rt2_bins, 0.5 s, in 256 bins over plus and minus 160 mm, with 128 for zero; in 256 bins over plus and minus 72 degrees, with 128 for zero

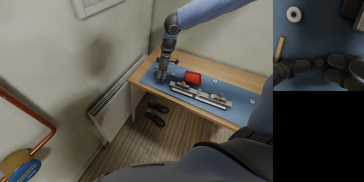R 668 -340 16, 0 1 -100, -87 49 1, 26, tips 0 -25 158, 15 25 160, -15 22 160. Base. Camera 141 -14 606, 60 -17 -78, -26 -96 1

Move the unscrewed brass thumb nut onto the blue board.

0 124 125 168 128 128 118 211 128 126 129 128 128 129 128 131 129 128 128 128
